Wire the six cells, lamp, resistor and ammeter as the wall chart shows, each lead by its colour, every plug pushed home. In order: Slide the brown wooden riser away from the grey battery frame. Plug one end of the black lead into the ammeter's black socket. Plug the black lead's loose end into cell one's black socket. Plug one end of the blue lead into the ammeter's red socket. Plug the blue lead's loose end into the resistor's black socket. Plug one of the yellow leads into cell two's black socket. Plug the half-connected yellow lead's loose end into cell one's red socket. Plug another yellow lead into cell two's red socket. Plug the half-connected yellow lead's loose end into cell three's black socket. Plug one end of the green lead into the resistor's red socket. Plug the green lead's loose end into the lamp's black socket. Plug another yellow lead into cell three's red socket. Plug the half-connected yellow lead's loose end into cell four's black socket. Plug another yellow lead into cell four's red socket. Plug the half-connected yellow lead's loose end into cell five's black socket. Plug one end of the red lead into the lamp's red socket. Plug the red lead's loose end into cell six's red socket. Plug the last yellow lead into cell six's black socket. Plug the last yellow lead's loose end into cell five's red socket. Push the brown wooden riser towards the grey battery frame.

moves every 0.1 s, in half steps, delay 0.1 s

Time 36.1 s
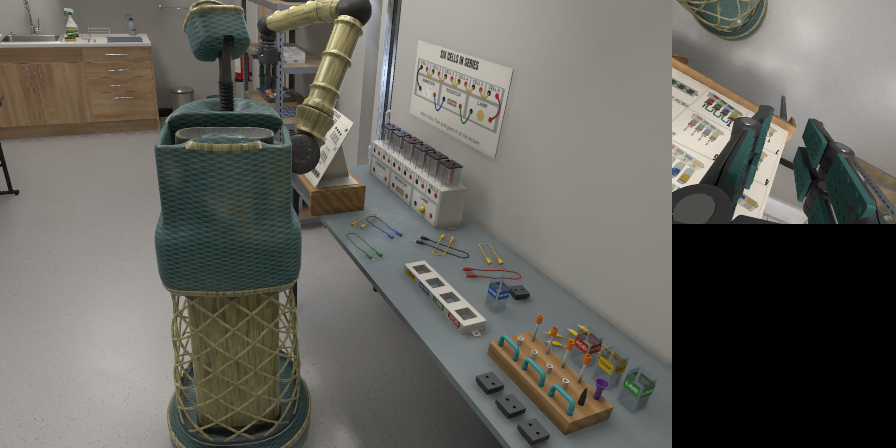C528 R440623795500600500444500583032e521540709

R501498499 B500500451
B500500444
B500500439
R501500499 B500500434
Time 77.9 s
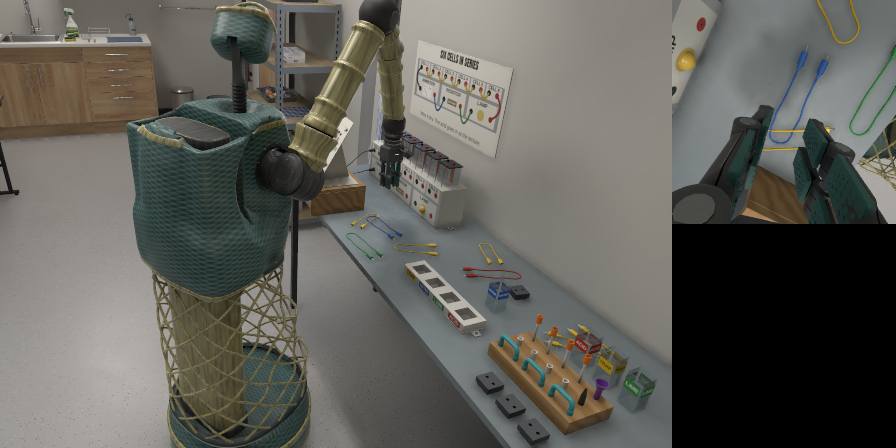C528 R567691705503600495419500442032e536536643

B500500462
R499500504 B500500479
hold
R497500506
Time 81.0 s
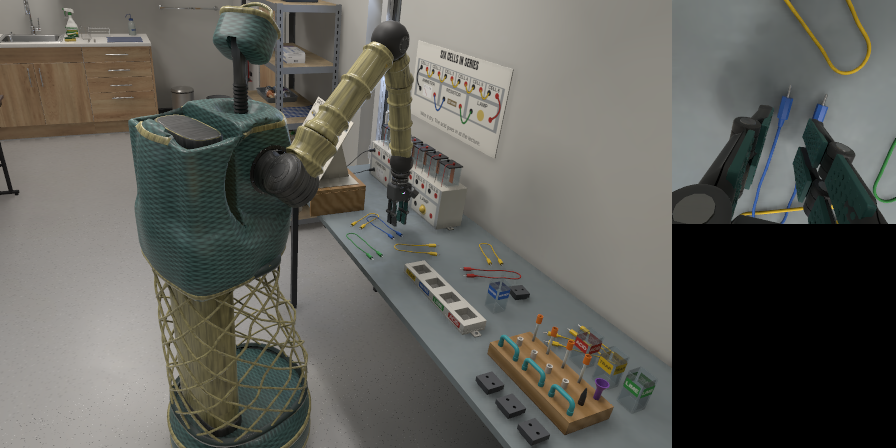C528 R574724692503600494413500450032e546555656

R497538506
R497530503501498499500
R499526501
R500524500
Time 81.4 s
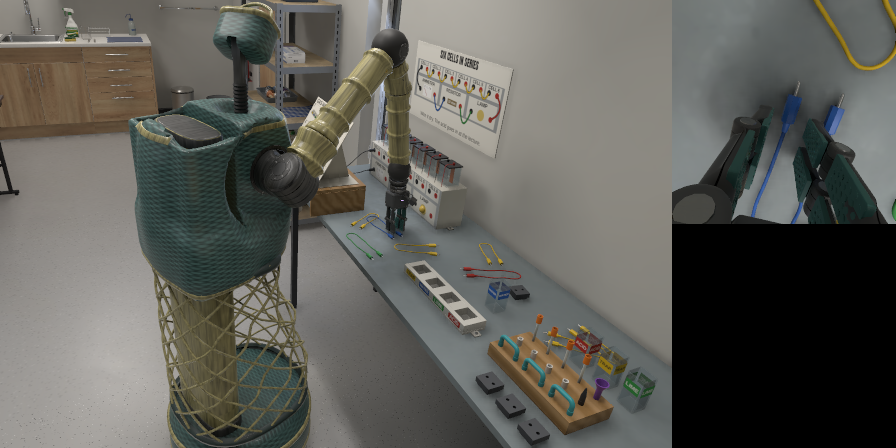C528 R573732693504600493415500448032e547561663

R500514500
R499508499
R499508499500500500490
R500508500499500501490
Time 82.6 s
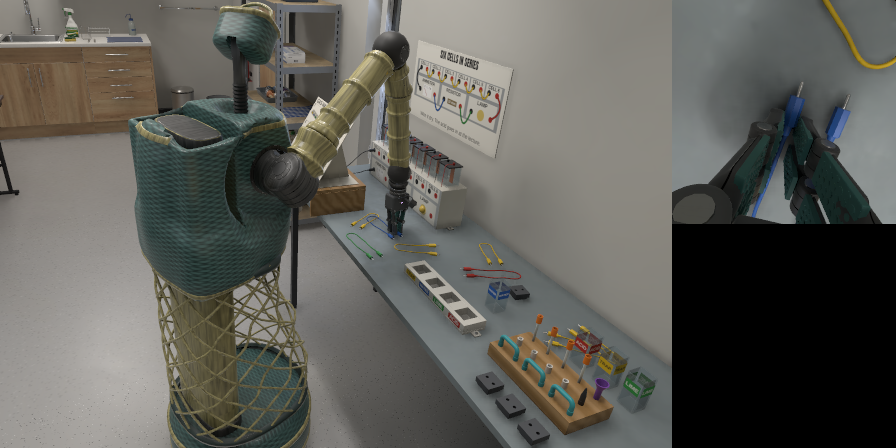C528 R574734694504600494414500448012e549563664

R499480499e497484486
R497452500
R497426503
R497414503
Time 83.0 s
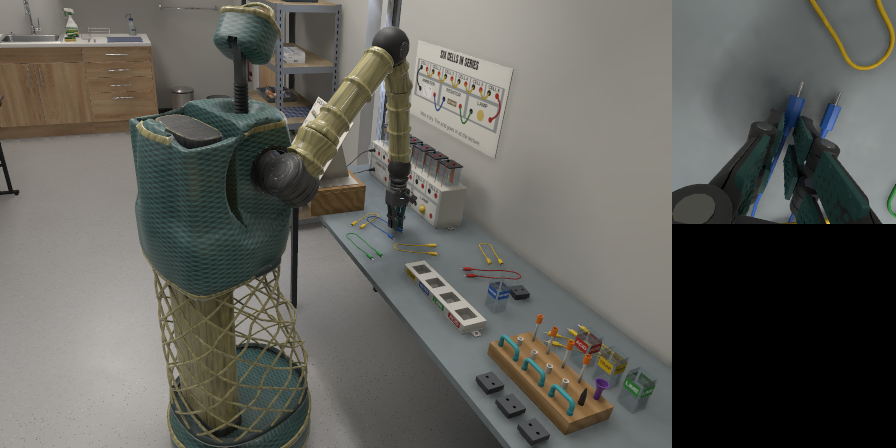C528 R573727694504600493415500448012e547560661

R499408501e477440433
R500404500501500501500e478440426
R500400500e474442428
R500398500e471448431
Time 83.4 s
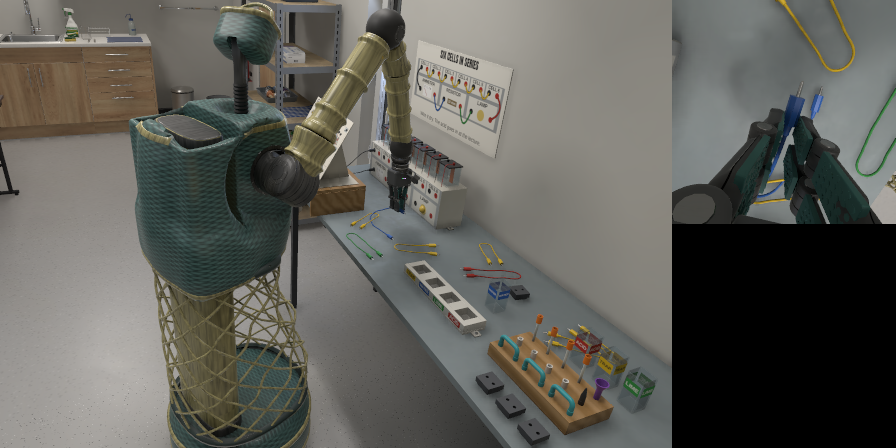C528 R573706694504600494415501448012e541546647

R499400501e470452432
R501402501e470458432
R501402501
R500402500501498501500
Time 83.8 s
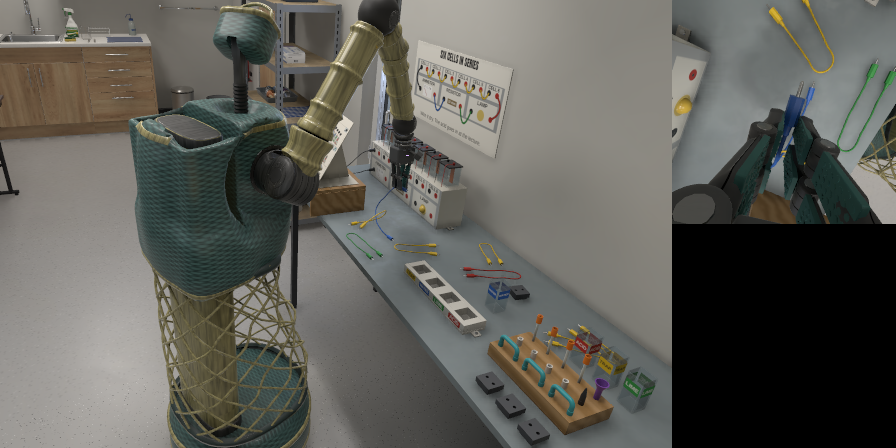C528 R573684694504600494415500448012e534535632

R499400501e470468438
R500402500e472472442
R501402501e471476446
R501402501e471480449
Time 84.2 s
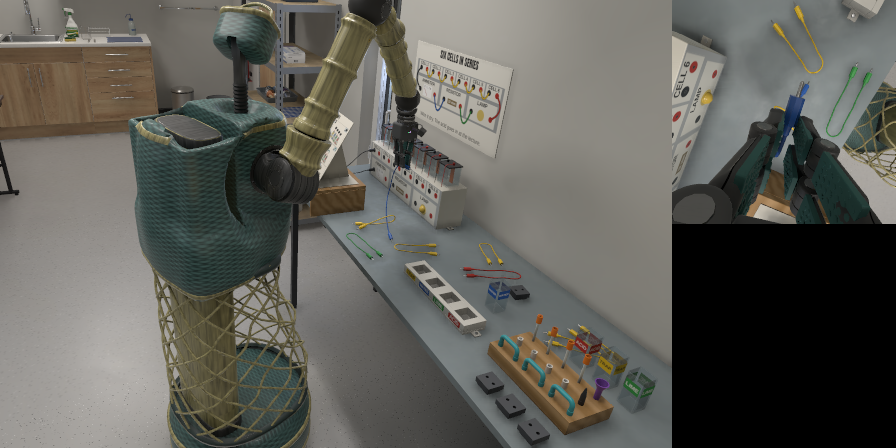C528 R573662694504600495415501448012e527527618

R500402500e472482453
R500402500e472484456
R500402500e473486462
R499406501e474488466
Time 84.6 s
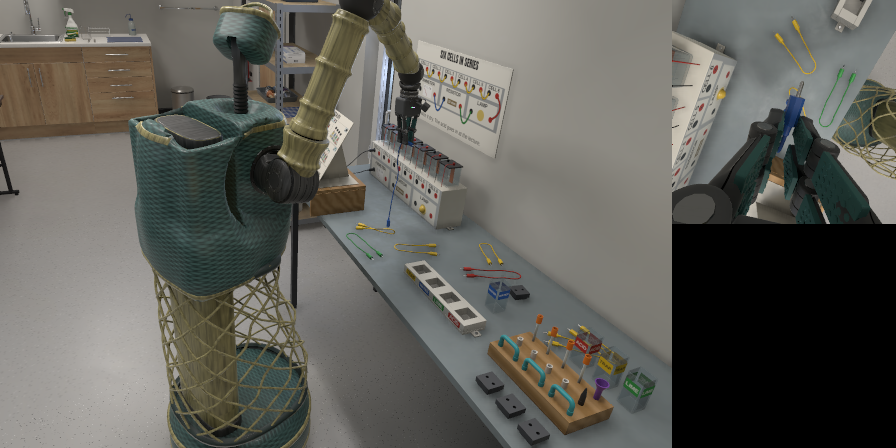C528 R573639694504600495415501448012e520523606

R500424503
R501446501501500501500
R500472500
R500492500
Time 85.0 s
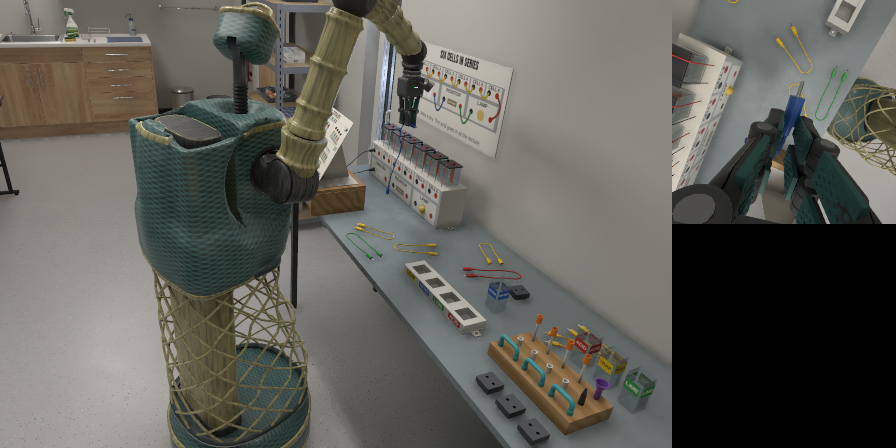C528 R573624694503600496415501448012e515521600

hold
hold
hold
hold
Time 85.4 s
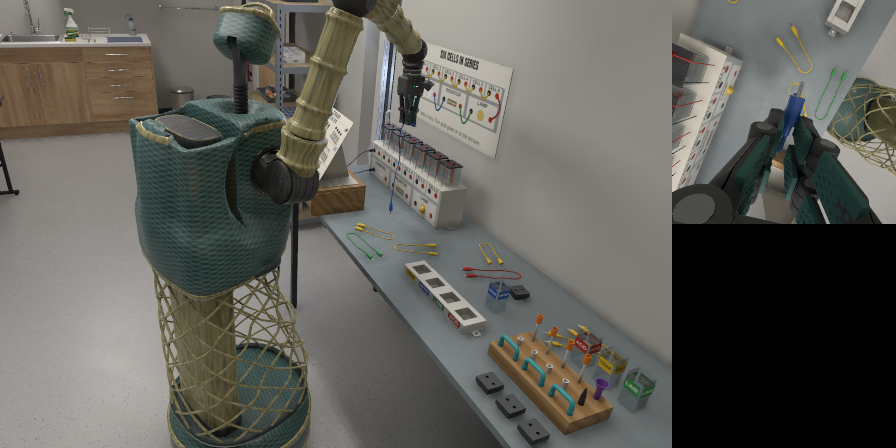C528 R573624694503600496415500448012e515521600

hold
hold
hold
hold
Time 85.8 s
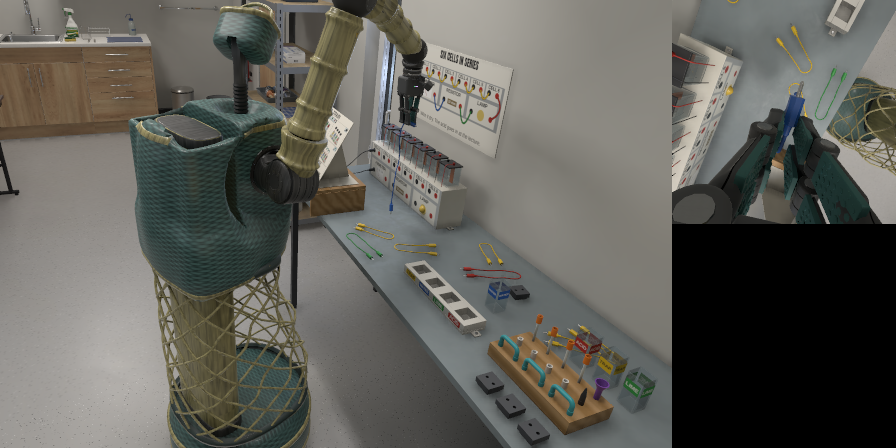C528 R573624694503600496415500448012e515521600

hold
hold
hold
hold
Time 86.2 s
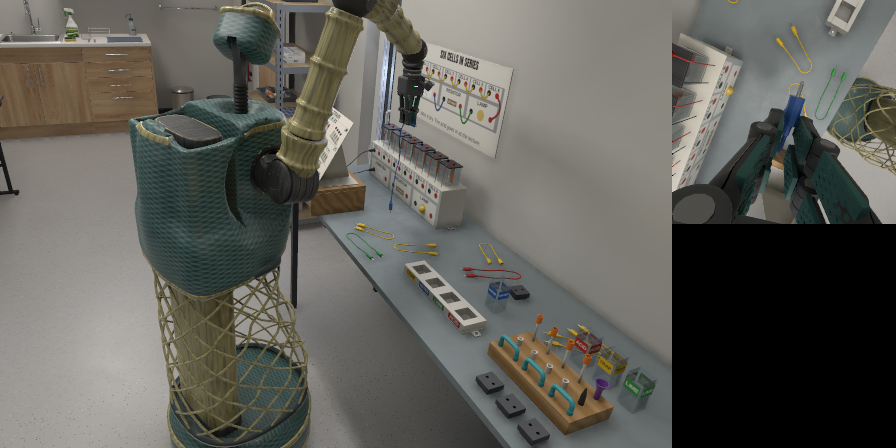C528 R573624694503600496415500448012e515521600

hold
R502500507500486500500
R504500517500468500500
R507500525500452500500e548516492
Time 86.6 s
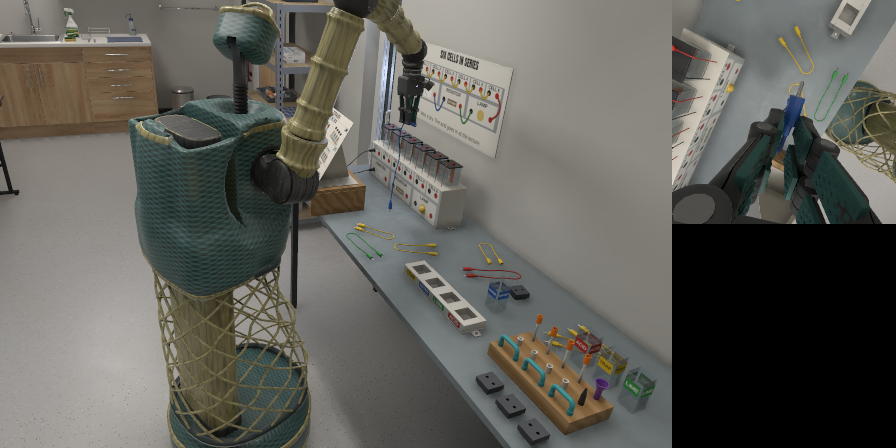C528 R573624695503600496419500441012e516521600

R509498532500440500500e560520490
R510498536500432500500e566524493
R509500538501428499500e566528493
R509500538501428499500e565530494
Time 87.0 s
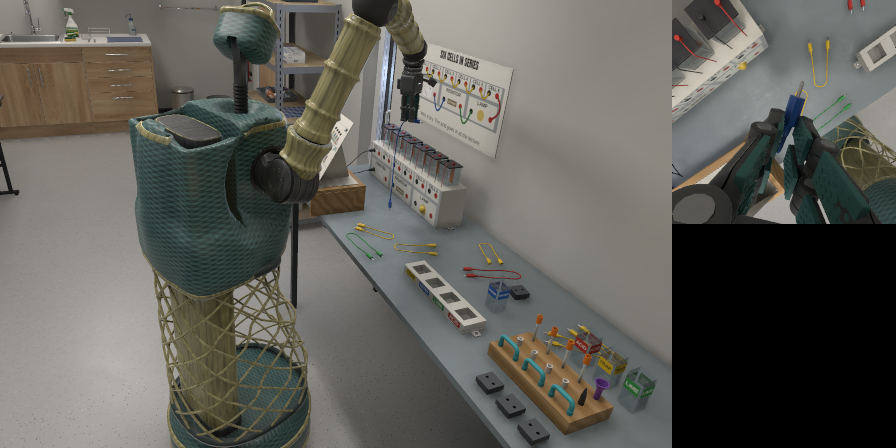C528 R575624702505600497455500411012e528525598

R509500538501428499500e564532498
R509500538501428499500e562534500
R509500538500428500500e561536501
R509500538501428501500e560536506
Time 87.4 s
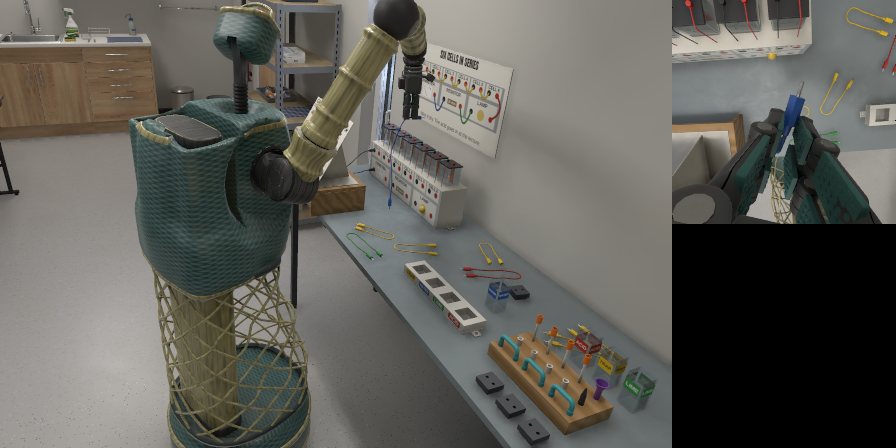C528 R577624711506600500510500400012e542532598

R509500538503430500500e557538506
R509500538501430499500e554538509
R510498536501428499500e552540512
R509500538501428499500e550540513
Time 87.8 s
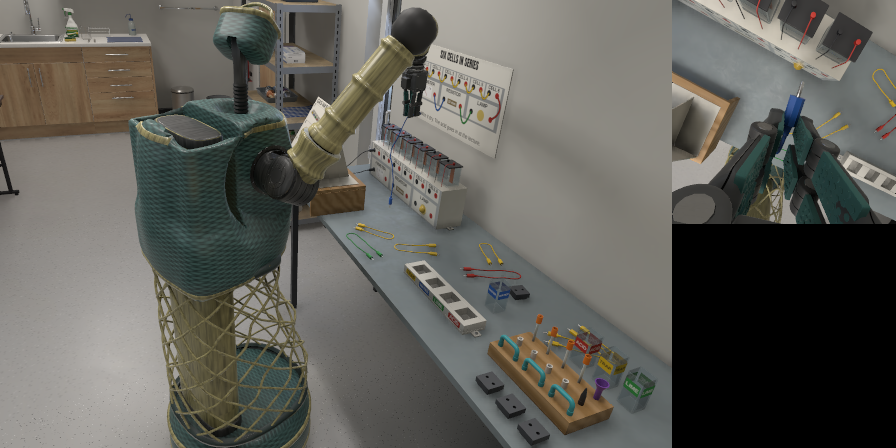C528 R580624719505600504561500420012e555541600

R507502536501428499500e547542516
R509502535500428500500e545542519
R507504534501428501500e543542521
R507508531503426500500e540542518
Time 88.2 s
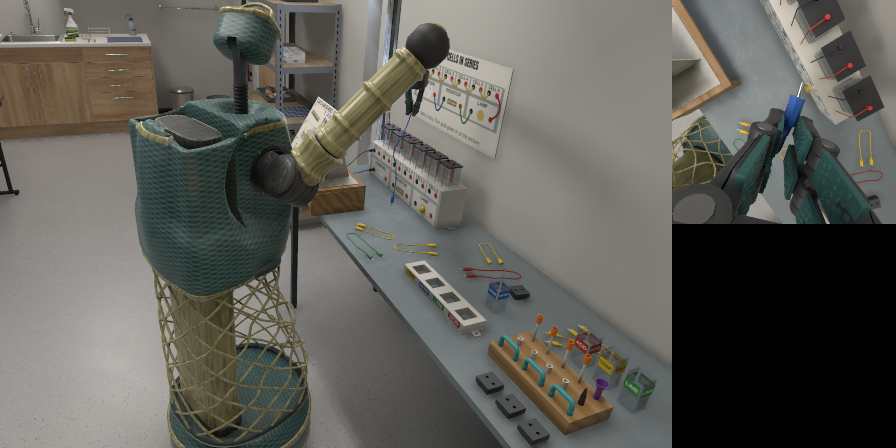C528 R582624727502600506594500465012e566550604

R507514528501428499500e539542517
R505526521501434499500e538542515
R501538514501442499500e533538511
R498546511501460501500
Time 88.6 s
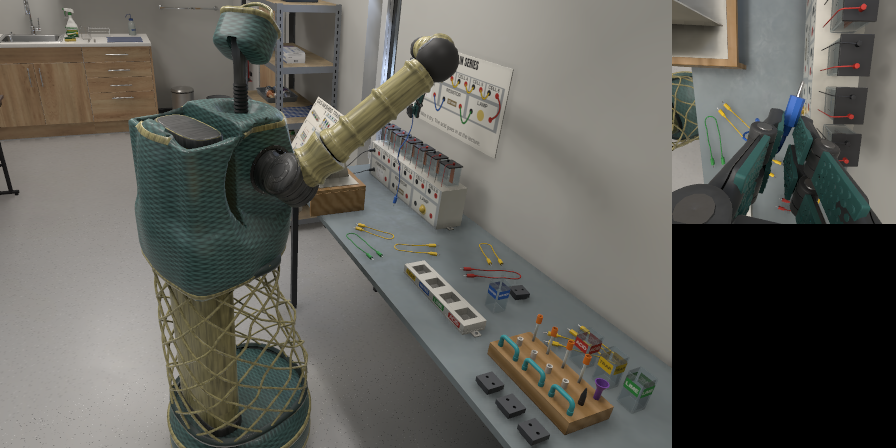C528 R583629732499600507599500517012e574559608

R496552513501476501500
R494558516
R490560520500504500500
R483556531500516500500e499510537
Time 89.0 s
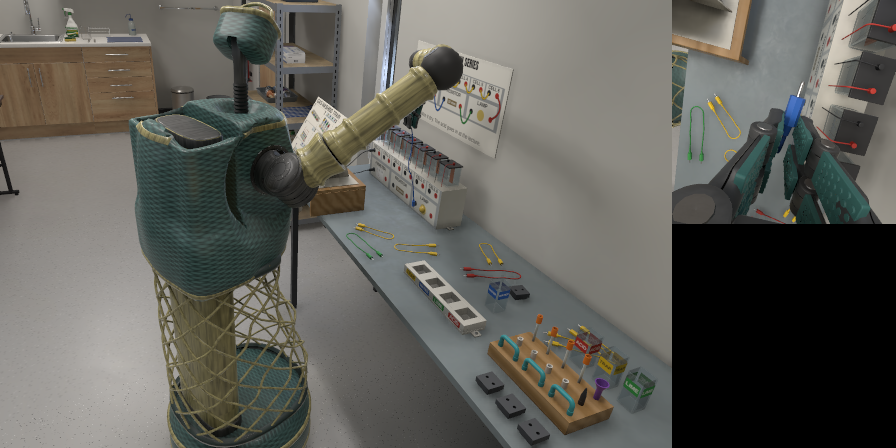C528 R582641736497600507595500532012e579565611

R477550544501526499500e492506550
R470548557500536500500e480498563
R465546565500544500500e471494576
R463546567500546500500e467494578
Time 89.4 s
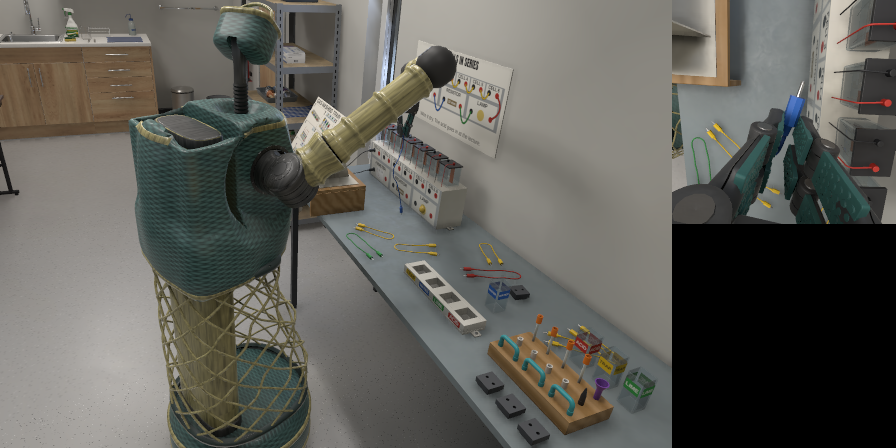C528 R577653746499600507600501509012e577566623

R463544564500546500500e464496578
R465544565501546499500e460500580
R463546567501546499500e457504583
R463548567500546500500e457508583
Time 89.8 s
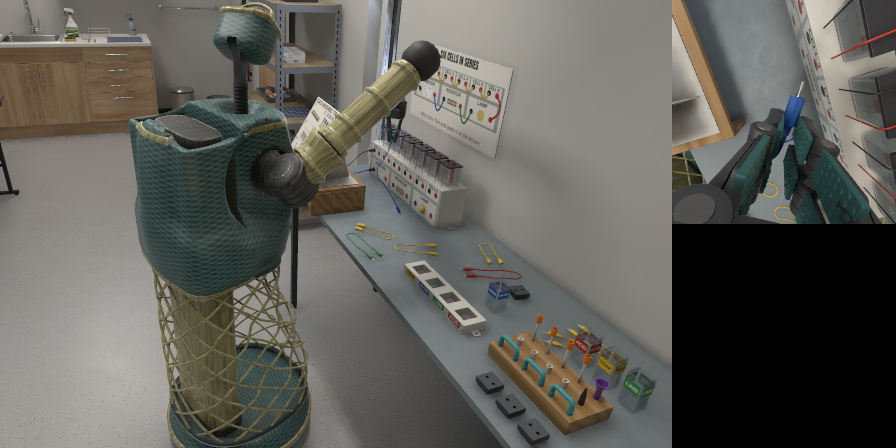C528 R569663761502600507597500474012e569566641

R465550565500546500500e457512583
R469558561500544500500e457518580
R472568558501542499500e460526577
R474580555501542499500e463534577
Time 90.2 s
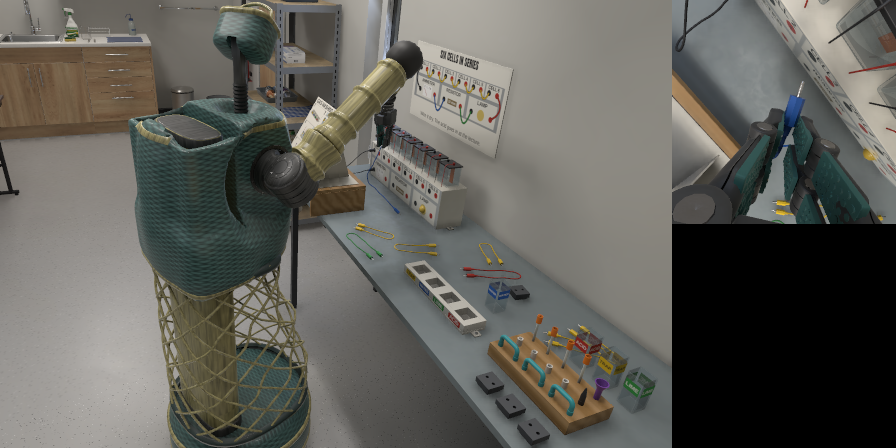C528 R561676775504600505582500443012e559569659

R477590552503540500500e464542575
R480596546501538499500e467550572
R482600543501536499500
R482602543501536499500
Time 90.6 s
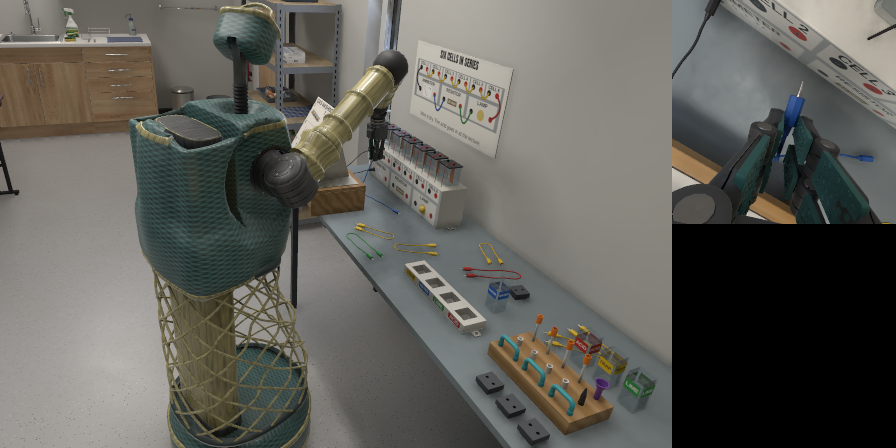C528 R556696786506600504561499421012e551579676

R485600540501534499500
R492588533501526499500e480562552
R497576524501520499500e492558539
R506562514e498548526
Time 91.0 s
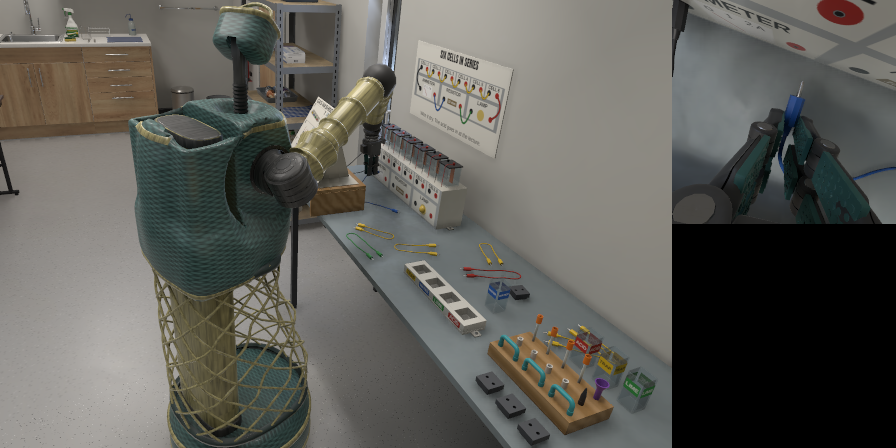C528 R553717795508600503541499409012e544593690

R510546509500504500500
R507526504
hold
hold
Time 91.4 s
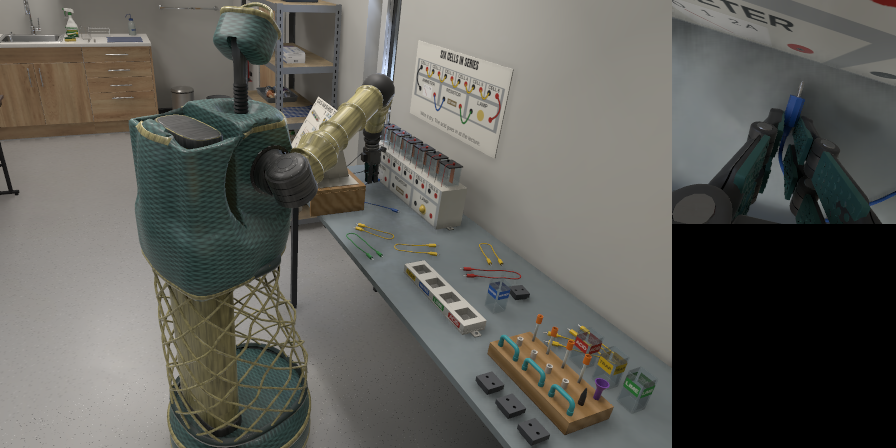C528 R555725797508600502538499407012e544601695

hold
hold
R506502508
R512502516501500501500
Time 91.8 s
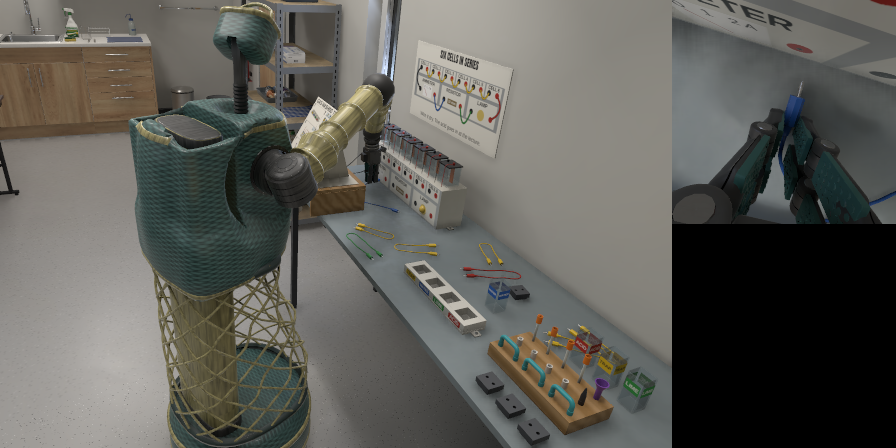C528 R555725797508600503538499407012e544601695

R515502519
R516502515
R513500509
R510500507
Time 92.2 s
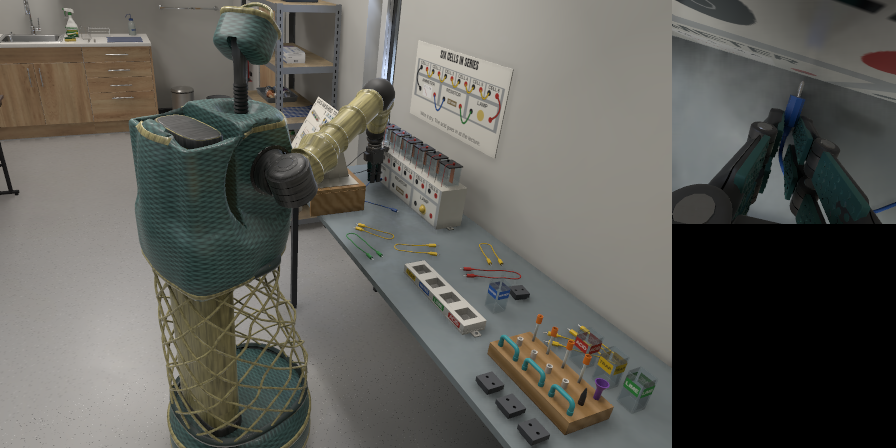C528 R558726801507600503538500407012e545605696

R513498506
R514500505
R516500506
R519498506501500499500
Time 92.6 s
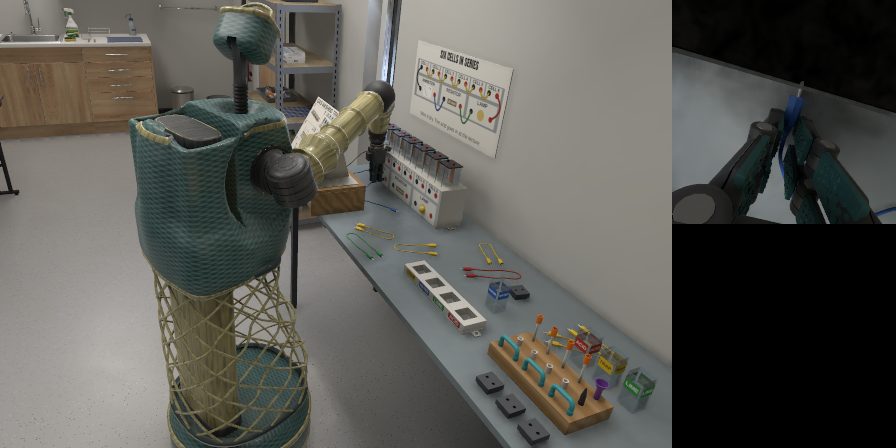C528 R561726802507600503538500407012e545607696

R523498507
R526498507
hold
hold
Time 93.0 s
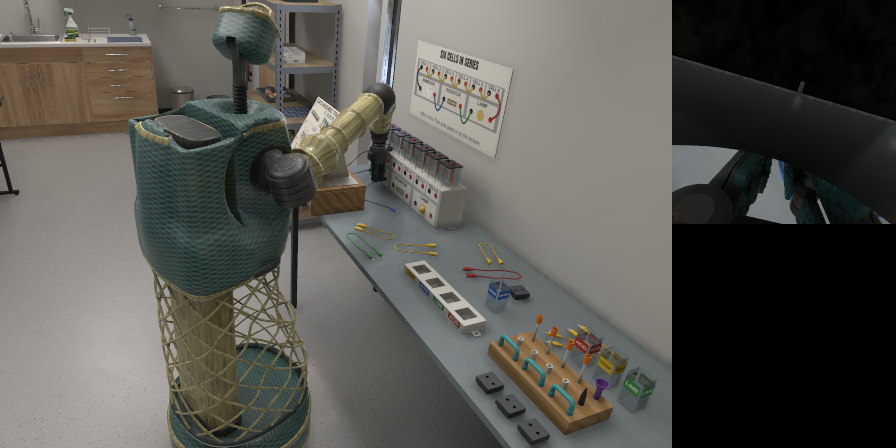C528 R563726803507600503538500408012e546610696

R511498502
R506498500
hold
R506498500
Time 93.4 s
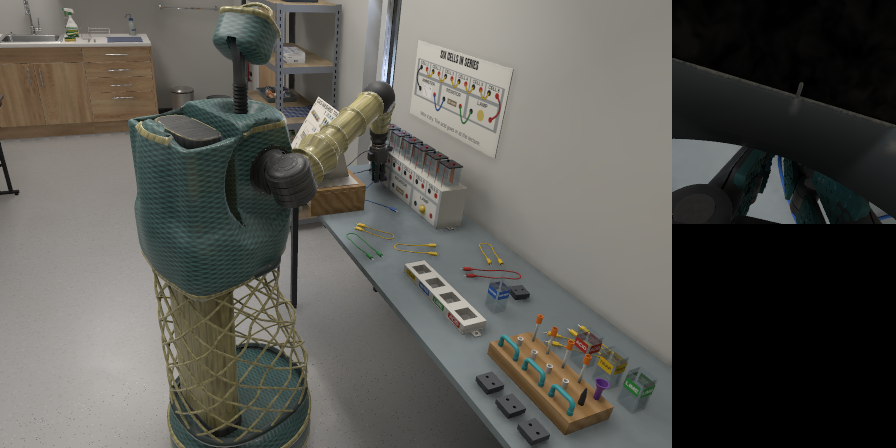C528 R563726803508600505538501408012e546608696

R504498501
hold
hold
hold
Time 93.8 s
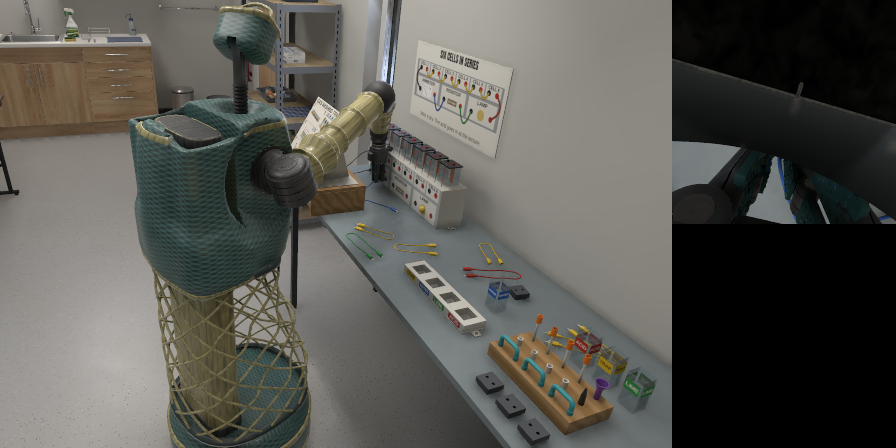C528 R563726803508600505538501408012e546608696

R503498500
hold
hold
hold
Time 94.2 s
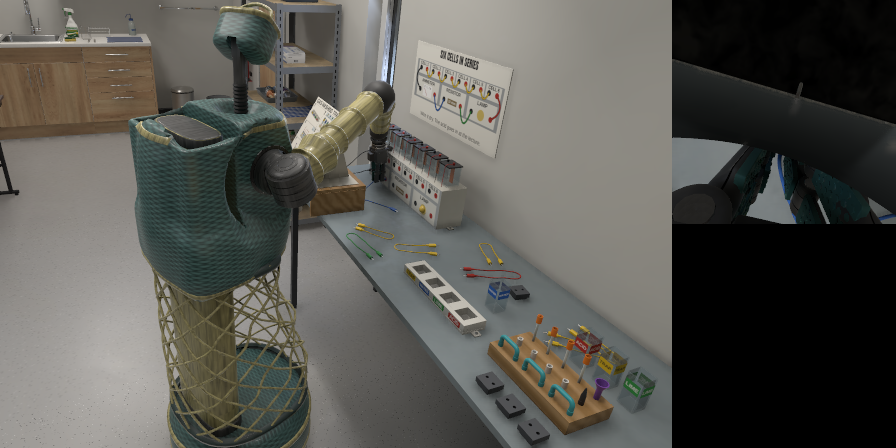C528 R563726803508600504538501408012e545608696

hold
hold
hold
hold
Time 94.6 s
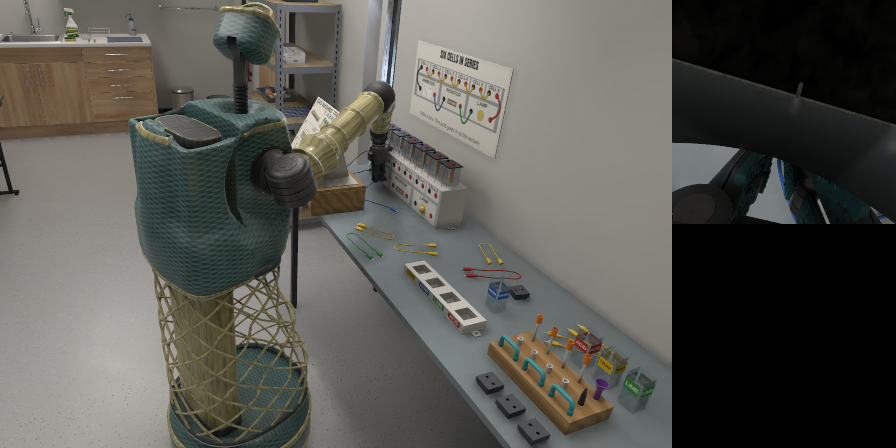C528 R563726803509599505538501407012e546608696

hold
R503498500
hold
hold
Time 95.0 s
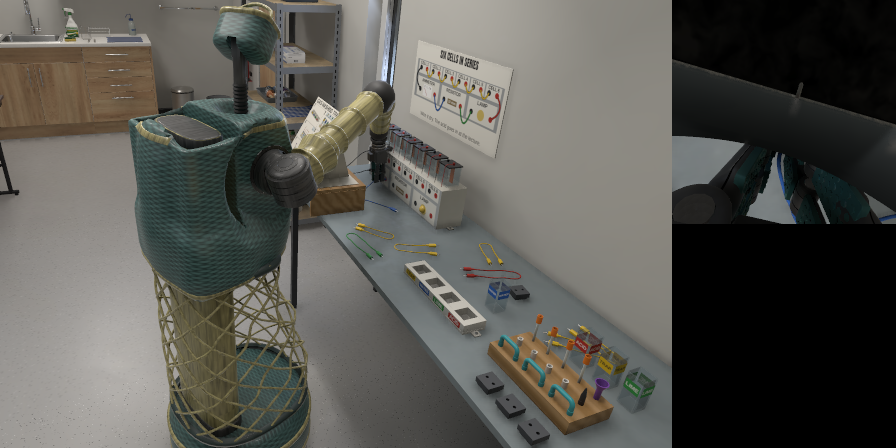C528 R563726803508600505538501408012e545608696

hold
hold
hold
hold
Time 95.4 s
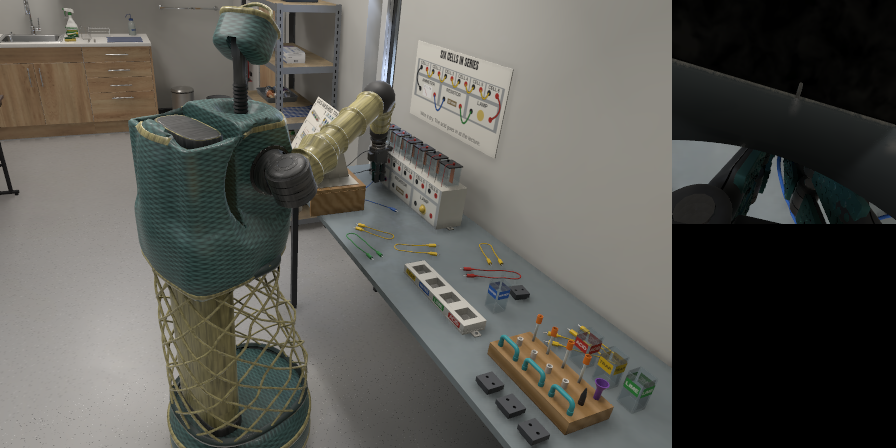C528 R563726803509599505538502407012e546608696

hold
R500498500497500503515
hold
hold
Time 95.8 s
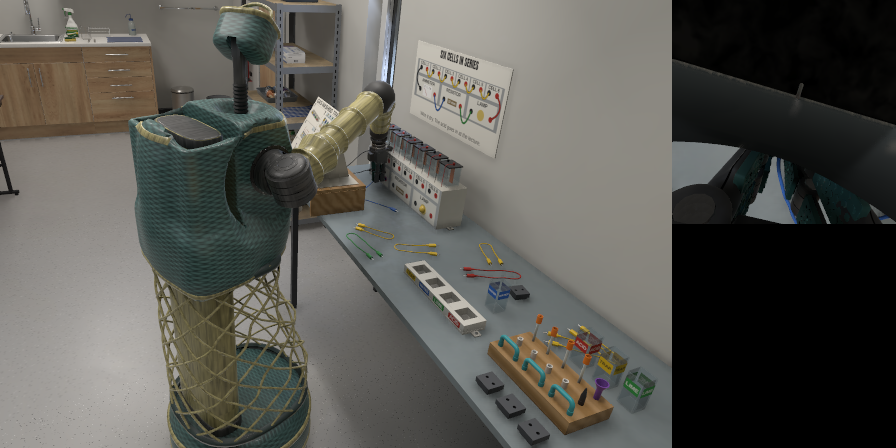C528 R563726803508600505538501408020e545608696

hold
R500496500
R497478497
R491458495499502501504e501472490
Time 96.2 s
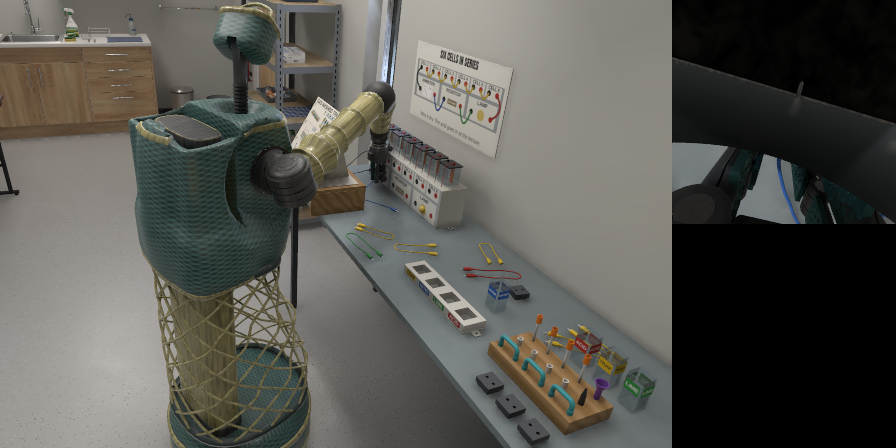C528 R563725803507600504538501408028e546608696

R488450492500506500500e499466489
R491458489500512500500
R499470480499518501500
R504484469499526501500
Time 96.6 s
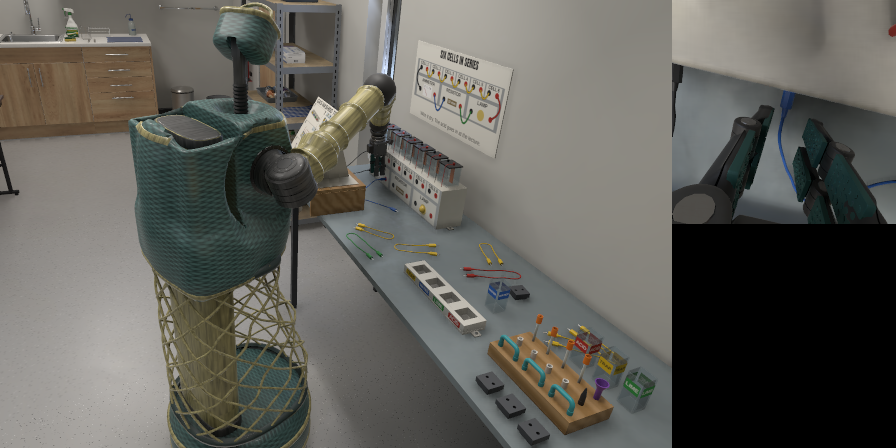C528 R561716801508600503532501405032e545601694

R510490450500536500500
R512492433500544500500
R516492423499548501500
R516496420499550501500e501448469
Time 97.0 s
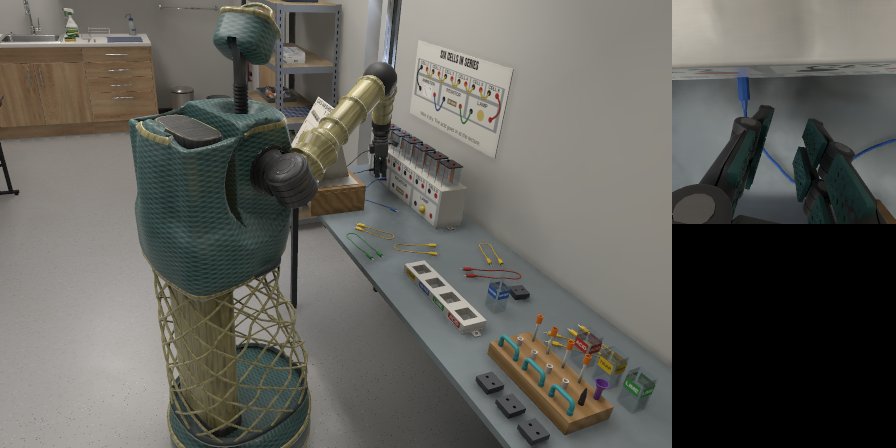C528 R564714788508600502503501400032e544591689

R517498418497552500500e499450469
R517500418497552500500
R517500418499550501500
R517500418499550501500
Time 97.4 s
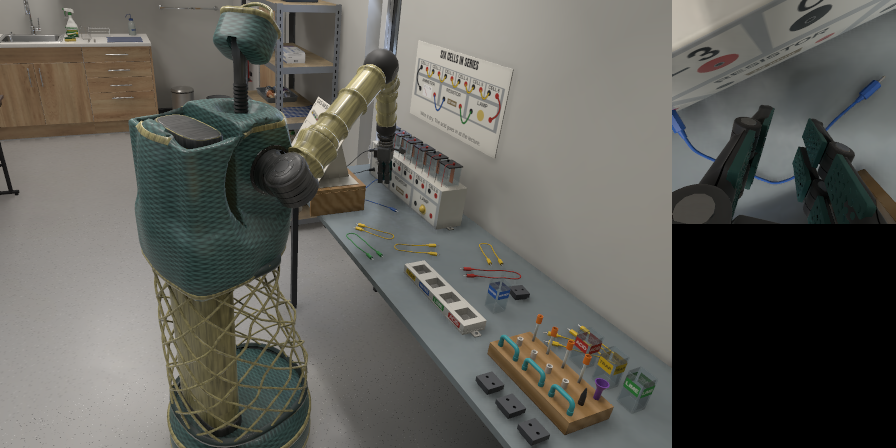C528 R568714770507600498464501407032e544579682

R517502418499550501500
R516508423497548500500e495470479
R514512434497542500500
R512516448500534500500
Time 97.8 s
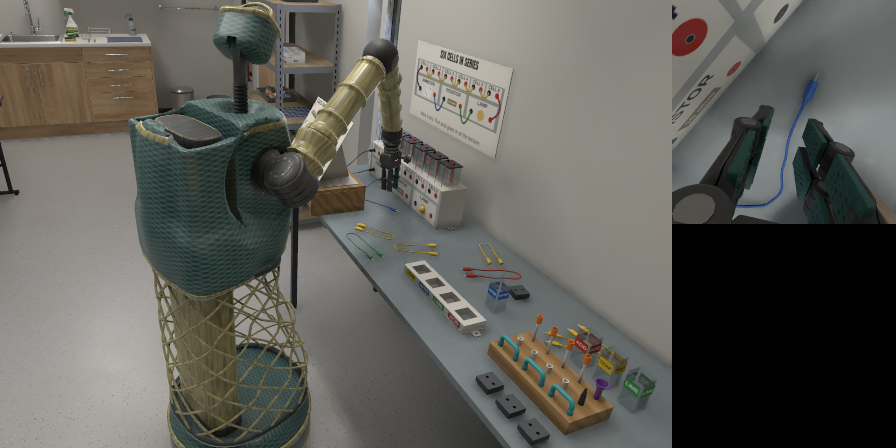C528 R572715753506600495432501427032e542571677

R507522466500520500500
R502524483497508500500
R500516494497502500500
R500506500
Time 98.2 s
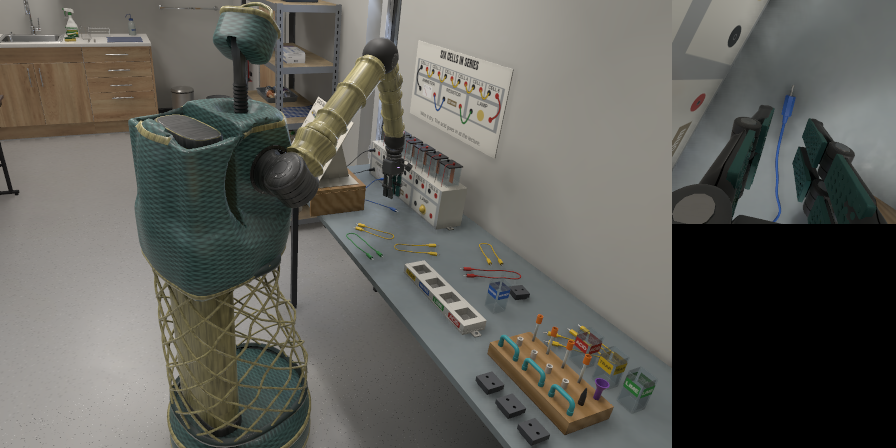C528 R573719746505600494423500436032e542570676

hold
hold
R494522503500496500500
R490546505500490500500
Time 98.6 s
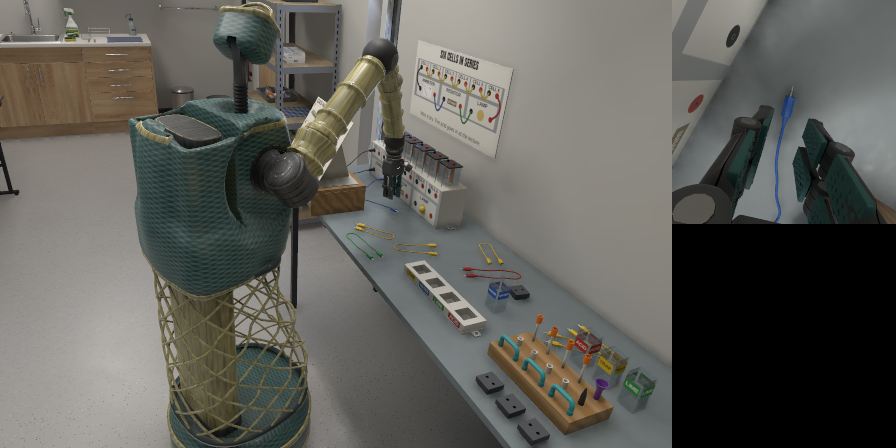C528 R573720746505600494423500436032e542570677

R492554503500490500500e511532518
R494546500501494499500e512530514
R496540499e506526514
R497534497e503522514
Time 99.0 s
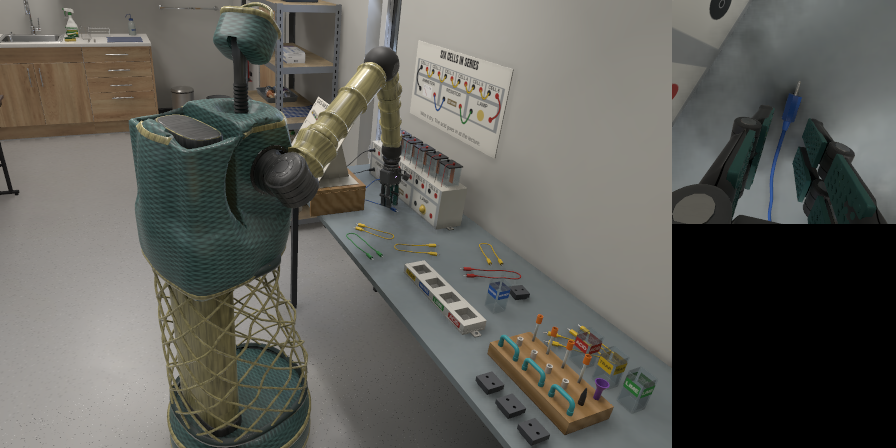C528 R572731747506600495427501432032e544577681

R500518500e503512508
R500506500e500504503
R500506500500500500468e499506504
Re497504503
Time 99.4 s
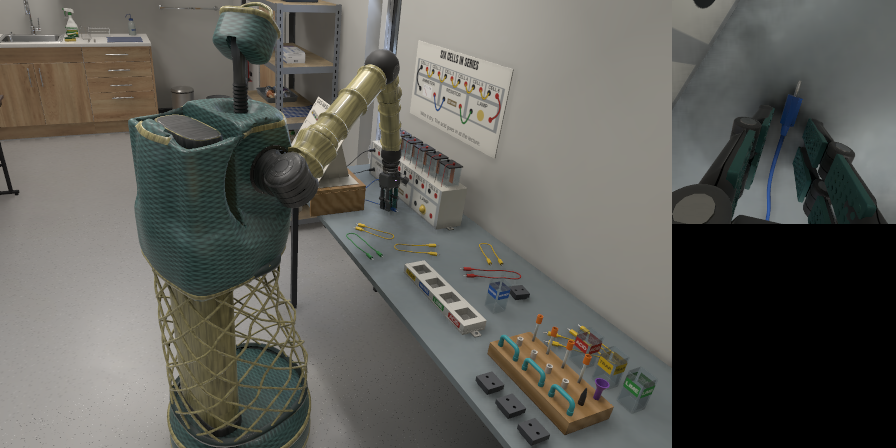C528 R572734747505600495427501431032e545580682

hold
hold
hold
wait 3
R497478500
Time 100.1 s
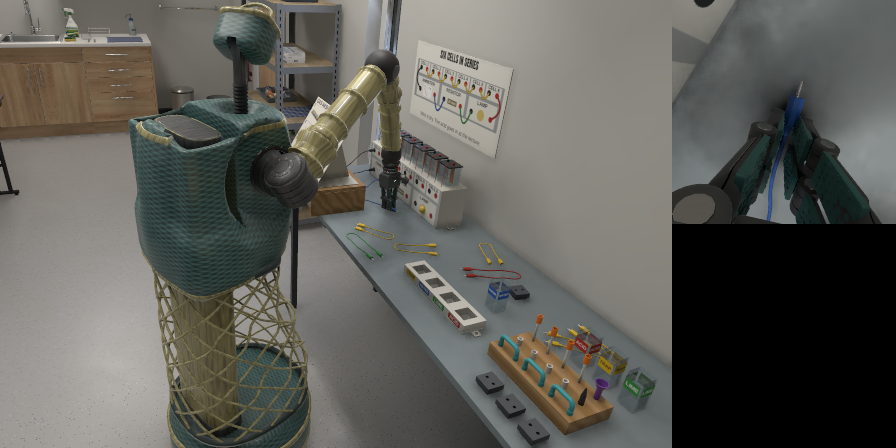C528 R572734747505600495427501431012e545580682

R497452500500498500500
R497436503500490500500
R495438506500482500500
R495456514500476500500
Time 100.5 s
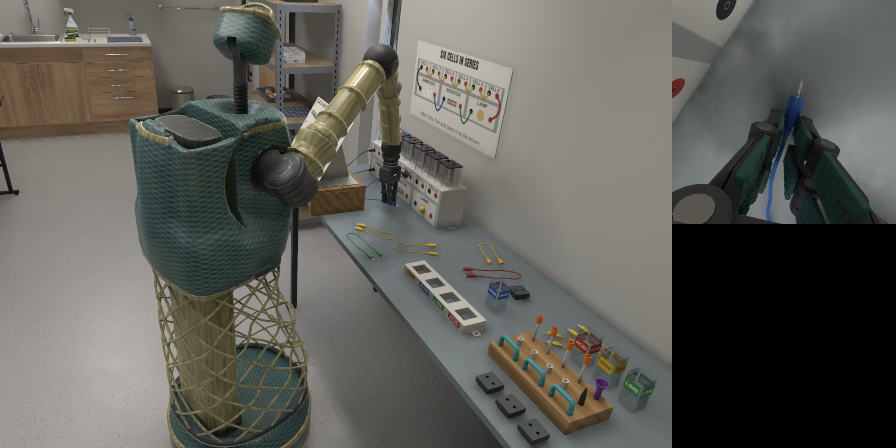C528 R571726747506600496430501429012e543574679

R493476523500468500500e514496488
R487486535500456500500
R484490547500446500500
R479494556500442500500
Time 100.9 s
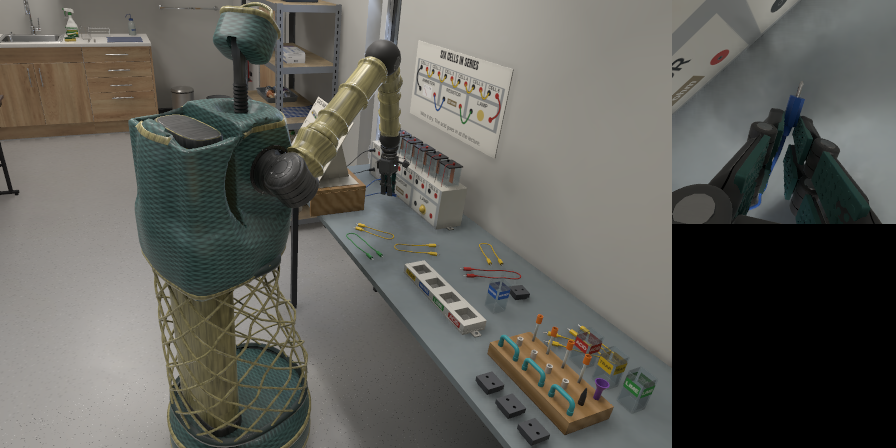C528 R569719752507600497450501414012e544572676

R479498559500442500500
R480502560501442499500e520534510
R480502560503442500500
R481506556501446501500
